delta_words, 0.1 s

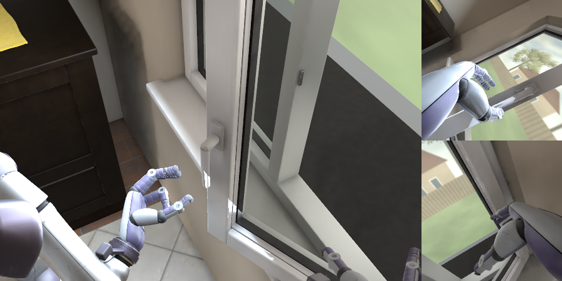R 244 627 314, 14 45 88, 99 -6 -13, 106, tips 16 -12 136, 28 115 137, 6 116 138, -18 116 134. L -65 730 521, 89 -24 38, 39 -1 -92, 56, tips 17 -15 137, 26 -88 138, 5 -88 138, -11 -30 88. Camera 1948, 0 75 66, 100 0 0

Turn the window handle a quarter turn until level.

R right 4 near 5 tipaway 0 L right 5 near 4 tipaway 1 cw 1 tipright 1 close 1t500501500i500500500m500500500r500500500
